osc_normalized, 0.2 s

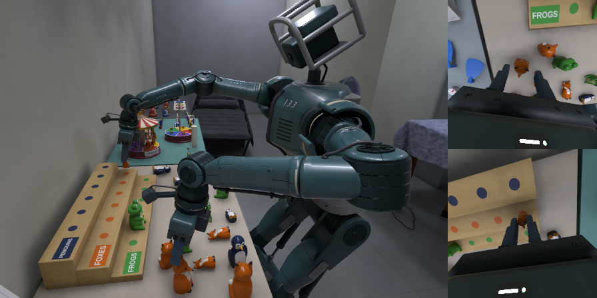R 658 -170 119, 20 1 -98, 1 -100 0, 19. L 454 339 113, 19 -6 -98, -30 -95 0, 52. Base. Camera 442 837 558, -15 -91 -38, -99 15 3

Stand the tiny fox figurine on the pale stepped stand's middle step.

[0.000, 0.000, -0.012, 0.000, 0.000, 0.000, 0.82, -0.001, 0.000, -0.019, 0.000, 0.000, 0.000, 0.06, 0.000, 0.000, 0.000]
